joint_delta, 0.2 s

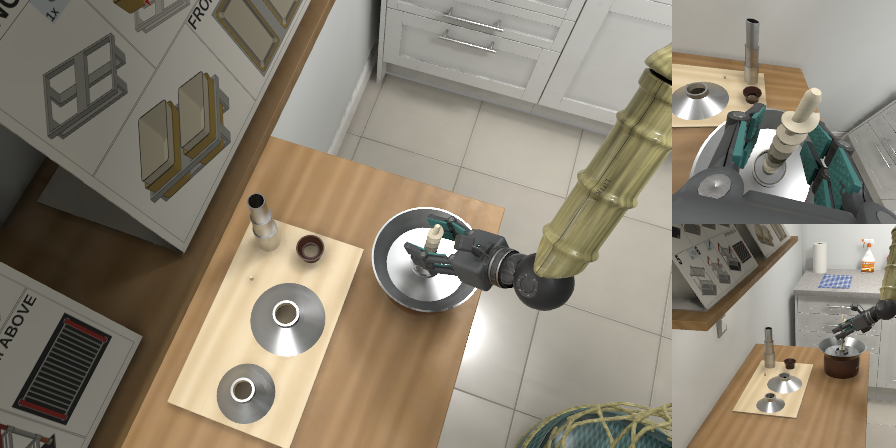R joints 131 21 32 130 -140 -66 -42, 726 -134 195, 80 -18 -57, -22 -98 0, 56. Torso joints 709. Camera 668 297 1196, 20 -35 -91, -90 -44 -2

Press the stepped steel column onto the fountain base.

R501501500500500501500499
